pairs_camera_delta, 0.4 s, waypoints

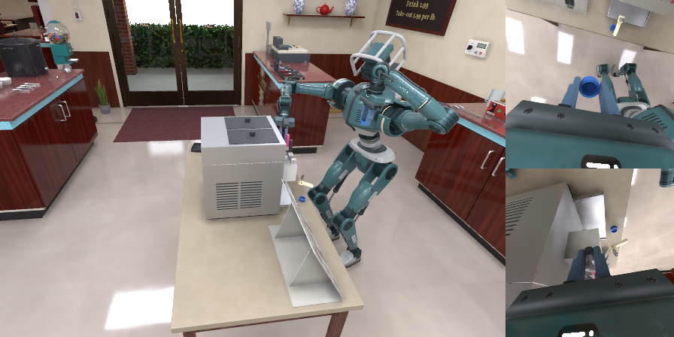R 162 -156 1581, -7 100 1, 98 6 21, 17. L 476 -201 1226, -9 85 52, -15 -52 84, 34. Base. Camera 944, 3 -85 -52

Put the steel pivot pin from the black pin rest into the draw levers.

R: position x=+1 y=+6 z=-9 rotation rx=+0.0 ry=-0.1 rz=-0.1 grip=-17 | L: position x=+0 y=+0 z=+0 grip=-33 | base forward=+0 left=+0 turn_left=+0.0
